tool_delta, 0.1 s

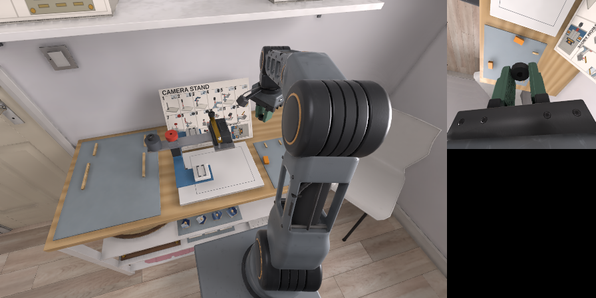R 140 427 515, 1 100 0, -67 0 74, 23. Base. Head -15 50. Camera 737, 0 77 64, 100 0 0

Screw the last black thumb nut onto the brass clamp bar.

R547513486499501469477 E500500
